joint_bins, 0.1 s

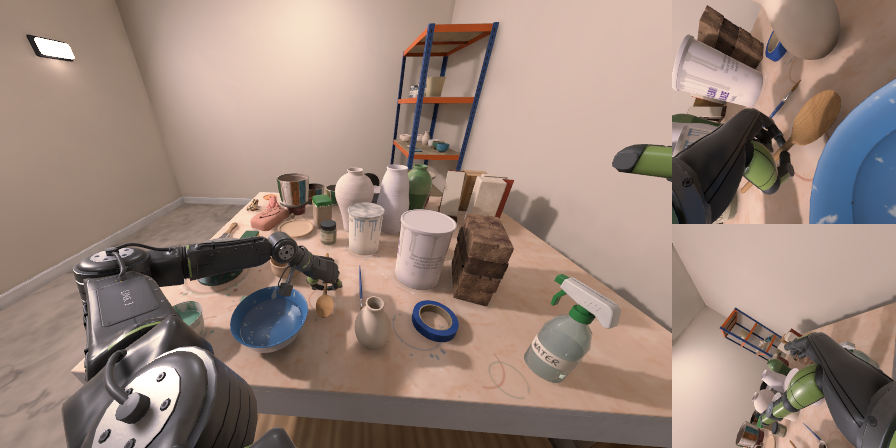R joints 115 31 -59 138 -131 88 -6, 342 30 490, 40 92 3, 92 -40 -6, 96, tips 15 -12 123, 21 106 124, 4 106 125, -13 107 122, -28 104 102. L joints 105 102 -116 111 90 -40 -41, 395 477 21, 21 25 -95, -76 64 0, 1, tips 17 -35 106, 19 -56 108, 6 -44 63, -10 -42 57, -22 -41 51. Torso joints 324. Camera 80 71 521, 58 66 -47, 75 -66 0

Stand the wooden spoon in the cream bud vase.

128 128 128 128 128 128 128 255 128 128 128 128 128 128 128 128 128 128 128 128 128 128 128 131 127 138 125 140 112 134 1 128 129 129 128 128 129 128 128 129 128 128 129 129 128 129 128
